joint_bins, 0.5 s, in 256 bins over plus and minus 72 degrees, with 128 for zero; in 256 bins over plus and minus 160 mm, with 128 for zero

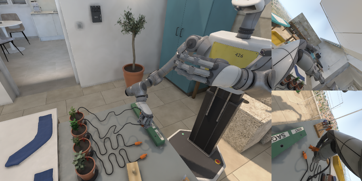R joints 15 32 -12 98 -109 67 94, 571 -166 112, 49 11 -87, -6 99 9, 2, tips 18 39 121, 19 65 123, 7 49 67, -11 47 60. L joints 54 57 -25 125 -143 32 -45, 571 27 614, 13 -98 12, -98 -15 -15, 104, tips 9 10 133, 25 -112 135, 7 -113 135, -11 -113 131. Torso joints 775. Base. Camera 960 249 777, -51 -64 -58, -79 62 2

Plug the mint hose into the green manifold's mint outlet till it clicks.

103 119 121 143 128 90 78 0 128 123 132 128 132 133 128 128 128 128 128 128 128 128 128 128 128 128 128 255 128 128 128 128 128 128 128 128 128 128 128 128 128 128 128 128
